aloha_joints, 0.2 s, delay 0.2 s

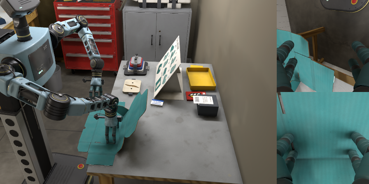R joints 77 18 -109 79 81 -66 -31, 471 -55 816, 0 0 -100, -11 99 0, 99, tips 18 -58 131, 19 57 131, -19 58 131, -19 -58 131. L joints 45 85 -92 127 86 -33 -54, 285 212 831, 5 -53 -85, -9 84 -53, 100, tips 19 58 131, 19 -58 131, -19 -59 131, -19 58 131. Torso joints 747. Base. Camera 824 -1050 1826, -17 80 -58, 98 20 -1
[0.787, 1.487, -1.606, 2.212, 1.497, -0.571, -0.951, 0.89, 0.019, 0.058, 0.131, 0.019, -0.058, 0.131, -0.019, -0.059, 0.131, -0.019, 0.058, 0.131, 1.341, 0.309, -1.895, 1.375, 1.415, -1.145, -0.548, 0.89, 0.018, -0.058, 0.131, 0.019, 0.057, 0.131, -0.019, 0.058, 0.131, -0.019, -0.058, 0.131, 0.747, 0.000, 0.000, 0.000]

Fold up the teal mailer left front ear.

[0.759, 1.468, -1.619, 2.139, 1.650, -0.515, -1.127, 0.90, 0.019, 0.058, 0.131, 0.019, -0.059, 0.131, -0.019, -0.059, 0.131, -0.019, 0.059, 0.131, 1.332, 0.314, -1.903, 1.385, 1.403, -1.136, -0.519, 0.75, 0.018, -0.054, 0.132, 0.019, 0.055, 0.132, -0.019, 0.054, 0.133, -0.019, -0.054, 0.133, 0.746, 0.000, 0.000, 0.000]
